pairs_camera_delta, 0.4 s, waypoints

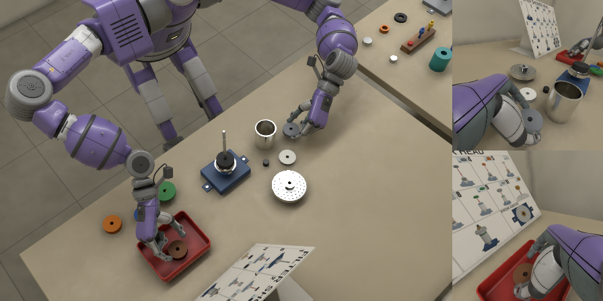R -127 234 1160, 60 64 49, -43 77 -48, 34, tips 15 13 124, 15 81 125, 6 43 74, -10 40 66. L 191 -64 1352, -62 46 63, -8 -84 54, 26, tips 15 -17 124, 15 -74 125, 7 -44 67, -10 -41 60. Base. Camera 1142, -2 -54 -84

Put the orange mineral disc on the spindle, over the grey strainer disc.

R: position x=-46 y=-27 z=-18 rotation rx=-0.3 ry=-7.0 rz=-10.7 grip=-1 thumb thumb_x=+0 thumb_y=+0 thumb_z=+0 index index_x=+0 index_y=+0 index_z=+0 middle middle_x=+0 middle_y=+0 middle_z=+0 ring ring_x=+0 ring_y=+0 ring_z=+0 | L: position x=-45 y=-17 z=-80 rotation rx=+0.0 ry=+0.0 rz=+0.1 grip=-14 thumb thumb_x=+0 thumb_y=-6 thumb_z=-1 index index_x=+1 index_y=+6 index_z=-1 middle middle_x=+0 middle_y=+0 middle_z=+0 ring ring_x=+0 ring_y=-1 ring_z=-1 | base forward=+0 left=+0 turn_left=+0.0
